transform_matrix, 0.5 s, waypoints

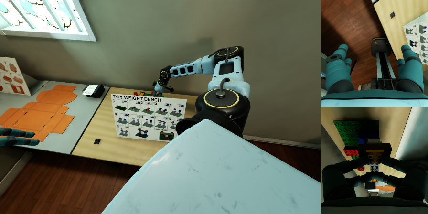R 451 -453 895, 30 18 -94, -48 88 2, 20, tips 19 -17 109, 19 19 109, -19 5 107, -19 -5 107. L 456 153 1183, 0 0 -100, 0 -100 0, 112, tips 19 66 131, 19 -66 131, -19 -66 131, -19 66 131. Base. Head -52 54. Camera 97 -58 1484, 36 -46 -81, -79 -62 0
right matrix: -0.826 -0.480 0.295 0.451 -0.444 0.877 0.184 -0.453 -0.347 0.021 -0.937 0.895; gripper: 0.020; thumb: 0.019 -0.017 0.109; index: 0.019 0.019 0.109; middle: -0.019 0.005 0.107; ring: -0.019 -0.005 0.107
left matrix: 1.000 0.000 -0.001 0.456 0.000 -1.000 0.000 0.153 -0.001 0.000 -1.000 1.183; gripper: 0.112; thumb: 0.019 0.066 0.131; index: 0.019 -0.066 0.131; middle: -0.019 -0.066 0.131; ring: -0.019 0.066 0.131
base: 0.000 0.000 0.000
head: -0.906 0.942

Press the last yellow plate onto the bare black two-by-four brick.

right matrix: -0.827 -0.479 0.293 0.451 -0.442 0.878 0.186 -0.454 -0.347 0.024 -0.938 0.894; gripper: 0.005; thumb: 0.019 -0.010 0.104; index: 0.019 0.005 0.100; middle: -0.019 -0.002 0.101; ring: -0.019 0.002 0.101
left matrix: 1.000 0.000 -0.002 0.458 0.000 -1.000 0.000 0.152 -0.002 0.000 -1.000 1.182
head: -0.904 0.941
